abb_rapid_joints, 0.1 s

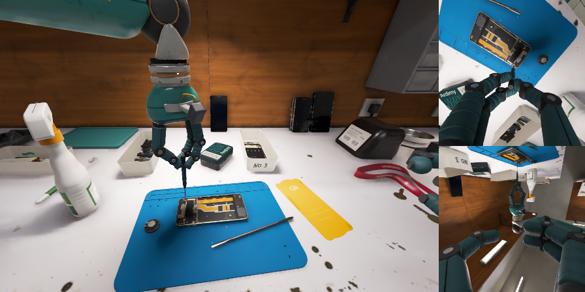R joints -15 49 3 120 -40 44 -5, 338 -223 932, 50 87 0, -87 50 -1, 33, tips 0 -26 130, 12 25 131, -12 24 131. L joints 87 41 -76 93 -98 83 -165, 475 72 865, 1 0 -100, -58 82 0, 0, tips 0 9 145, 12 -7 147, -12 2 144. Torso joints 470. Base. Head -1 29. Camera 198 -1 1047, 88 -1 -48, -1 -100 0
T_ROB_R: MoveAbsJ [-14.5,49.4,2.7,119.6,-40.2,43.9,-5.4], vmax, fine, tool0;
T_ROB_R: g_MoveTo 33.4;
T_ROB_R: Set_thumb [0.0,-26.0,129.7];
T_ROB_R: Set_index [11.5,24.7,131.1];
T_ROB_R: Set_middle [-11.5,24.5,130.7];
T_ROB_L: MoveAbsJ [86.7,40.9,-75.5,93.0,-97.7,83.2,-164.7], vmax, fine, tool0;
T_ROB_L: g_MoveTo 0.0;
T_ROB_L: Set_thumb [0.0,9.0,145.4];
T_ROB_L: Set_index [11.5,-7.3,146.9];
T_ROB_L: Set_middle [-11.5,2.1,143.8];
Set_torso [469.8];
Set_base [0.0,0.0,0.0];
Set_head [-0.6,28.5];

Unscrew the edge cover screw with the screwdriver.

T_ROB_R: g_MoveTo 33.7;
T_ROB_R: Set_thumb [0.0,-25.6,130.0];
T_ROB_R: Set_index [11.5,24.8,131.0];
T_ROB_R: Set_middle [-11.5,24.9,130.5];
T_ROB_L: MoveAbsJ [86.8,40.9,-75.5,93.0,-97.6,83.3,-164.7], vmax, fine, tool0;
T_ROB_L: Set_thumb [0.0,-2.4,140.0];
T_ROB_L: Set_index [11.5,9.9,138.7];
T_ROB_L: Set_middle [-11.5,5.7,142.0];
Set_base [-0.1,-0.1,0.0];
Set_head [-0.6,28.3];
